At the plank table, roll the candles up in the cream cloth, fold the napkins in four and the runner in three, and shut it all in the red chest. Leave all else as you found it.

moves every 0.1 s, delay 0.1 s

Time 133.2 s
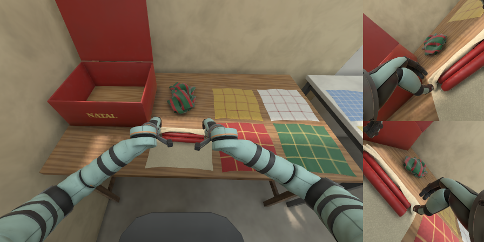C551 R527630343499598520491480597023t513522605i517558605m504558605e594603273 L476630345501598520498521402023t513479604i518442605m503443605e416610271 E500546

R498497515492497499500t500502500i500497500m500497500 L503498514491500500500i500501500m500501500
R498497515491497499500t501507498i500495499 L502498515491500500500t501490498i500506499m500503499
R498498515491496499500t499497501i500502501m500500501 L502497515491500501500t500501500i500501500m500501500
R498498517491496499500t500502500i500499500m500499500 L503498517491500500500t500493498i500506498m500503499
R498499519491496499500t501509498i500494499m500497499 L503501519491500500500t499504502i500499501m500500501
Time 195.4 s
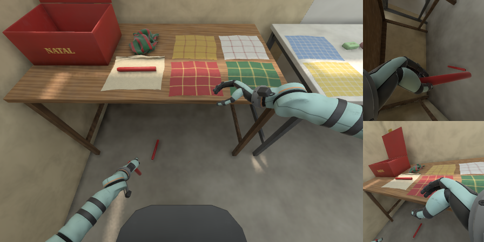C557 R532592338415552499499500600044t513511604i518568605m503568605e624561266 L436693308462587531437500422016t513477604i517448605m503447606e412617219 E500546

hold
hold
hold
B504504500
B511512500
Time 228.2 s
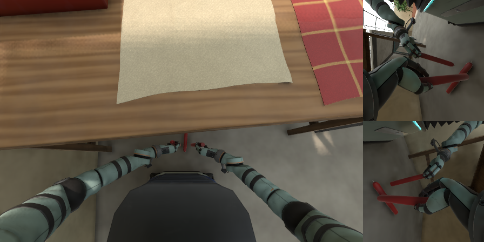C577 R527701264481582553404473507017t513525605i518554605m504555605e581610208 L489701267520585548402519507016t513476604i518449605m504447605e421609225 E500546

hold
hold
R499500499500499500500 L501500499500501500500
R498502499499499500500 L502502498500501501500t500486496m500507498
R498503499499499501500 L502503498501502501500
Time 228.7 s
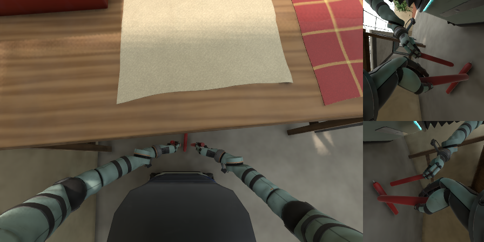C577 R527701264481583553404473506017t513525605i518554605m504555605e581610209 L490702267521586547402519508016t513476604i518449605m504447605e422609225 E500546

R498504498499498501500 L502504497501502501500
R497504498499498500500 L503505497500502501500
R497504498499498500500 L503505497500502501500
R497504498499498501500 L502504497501502501500
R498505498499498501500 L503504497501502501500
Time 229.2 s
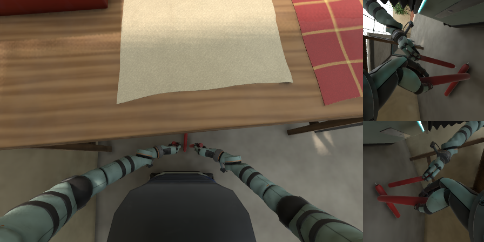C577 R525705263478583550404472504017t513525605i518554605m504555605e577611212 L491705265521585548402517512016t513476604i518449605m503447606e426610226 E500546

R498504499498498500500 L503504497500502501500
R497504499 L502505497
R497503498499499500500 L502503498500501501500
R498501499 L502501499
R499500499 L501500499
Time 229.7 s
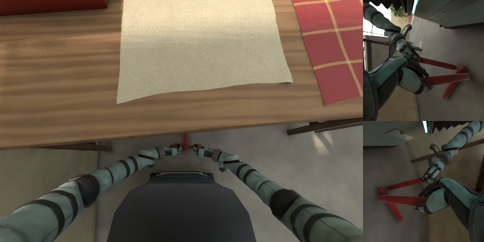C577 R524708262476584548404472502017t513525605i518554605m504555605e574611216 L493708264521586547402516514016t513476604i518449605m503447606e430611226 E500546

R500499499
hold
hold
hold
hold
R500498501
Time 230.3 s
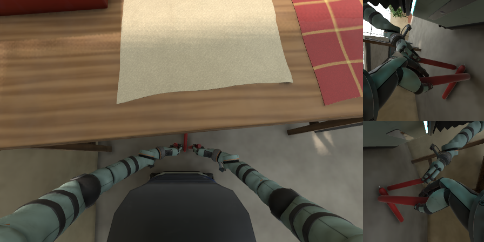C577 R524708262476585548404472502017t513525605i518554605m504555605e574611216 L493708264521586547402516514016t513476604i518449605m503447606e430611226 E500546

hold
hold
hold
R500500499 L500500500
R500502499 L500501500
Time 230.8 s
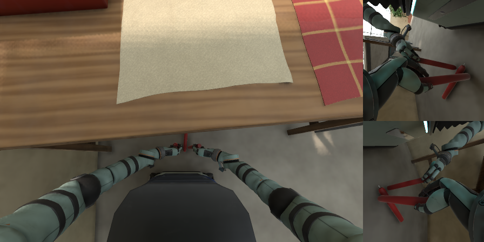C577 R524708263476585548404472502017t513525605i518554605m504555605e573611216 L493709264521586547402516515016t513476604i518449605m503447606e431611227 E500546

L500500499
hold
hold
hold
hold
